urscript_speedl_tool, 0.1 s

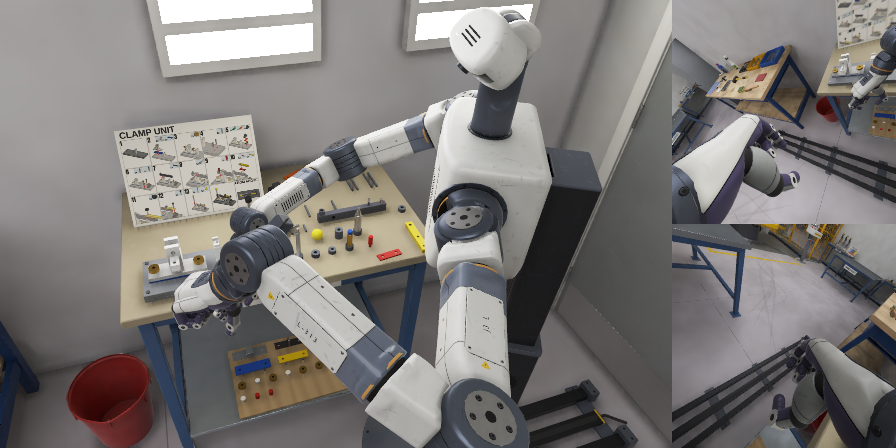R -223 937 799, 16 98 -15, -67 0 -74, 27, tips 17 18 107, 16 76 108, 6 43 74, -10 40 66, -22 39 59. L -185 627 512, 0 100 0, 93 0 -38, 25, tips 15 -19 125, 15 -75 125, 7 -43 74, -10 -40 66, -22 -39 60. Base. Camera 1015, 1 63 77, 100 -2 0

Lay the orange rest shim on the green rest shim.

speedl(in_tool([-0.024, -0.066, -0.103, -0.01, -0.03, 0.18]), a=5) # right
rq_move(181) # right
set_thumb([0.000, 0.000, 0.000]) # right
set_index([0.000, 0.000, 0.000]) # right
set_middle([0.000, 0.000, 0.000]) # right
set_ring([0.000, 0.000, 0.000]) # right
set_little([0.000, 0.000, 0.000]) # right
speedl(in_tool([0.000, 0.000, 0.000, 0.00, 0.00, 0.00]), a=5) # left
rq_move(187) # left
set_thumb([0.000, 0.000, 0.000]) # left
set_index([0.000, 0.000, 0.000]) # left
set_middle([0.000, 0.000, 0.000]) # left
set_ring([0.000, 0.000, 0.000]) # left
set_little([0.000, 0.000, 0.000]) # left
set_base([0.000, 0.000, 0.00])
